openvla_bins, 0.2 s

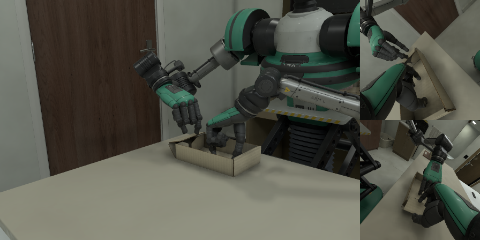R 29 26 921, 22 95 21, 65 2 -76, 20, tips 15 22 125, 15 70 125, 6 43 75, -10 40 66, -22 39 59. L 111 90 840, -9 98 15, 72 17 -67, 32, tips 10 -14 124, 15 -79 125, 6 -44 73, -10 -41 64, -22 -39 58. Base. Camera 319, -3 -97 -25

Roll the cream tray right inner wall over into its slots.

128 130 128 111 133 113 36 128 133 127 128 126 128 128 128 127 128 128 128 128 128 128 128 128 128 128 128 128 107 128 128 128 128 128 128 128 128 128 128 128 128 128 128 128 128 128 128
